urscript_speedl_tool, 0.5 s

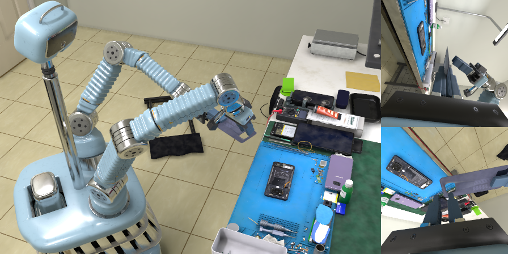R 160 869 1070, 36 88 29, -64 1 76, 19. L 87 919 1178, 64 -1 -77, -3 -100 -2, 5. Camera 1040, -2 63 78, 100 3 0

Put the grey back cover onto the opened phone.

speedl(in_tool([0.000, 0.001, -0.014, 0.00, 0.00, 0.00]), a=5) # right
rq_move(204) # right
speedl(in_tool([0.001, 0.000, 0.000, 0.01, 0.00, 1.75]), a=5) # left
rq_move(255) # left
